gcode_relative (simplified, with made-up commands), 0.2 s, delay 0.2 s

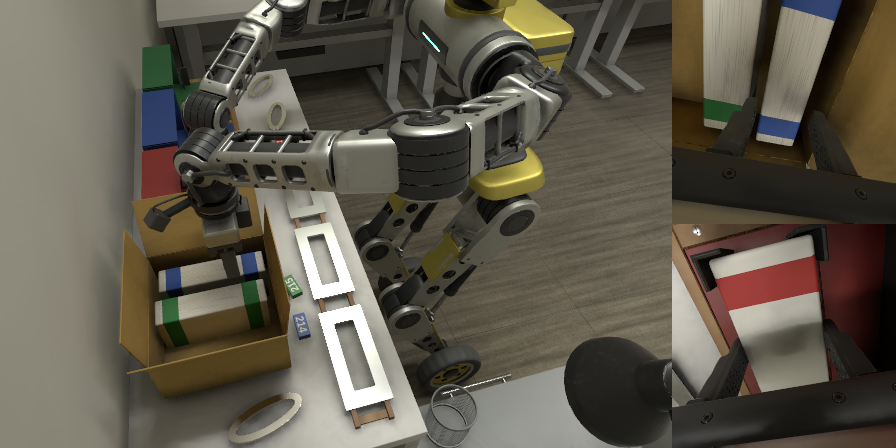R 547 42 53, 11 0 -99, 99 -1 11, 70. L 535 226 106, 0 -1 -100, -1 -100 1, 51. Base. Camera 505 737 711, -19 -65 -74, -96 28 0

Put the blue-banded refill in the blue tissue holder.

T1 G91 G1 X0.0 Y0.0 Z0.0 A0.0 B0.0 C0.0 S68.7
T2 G91 G1 X-0.1 Y0.0 Z-8.5
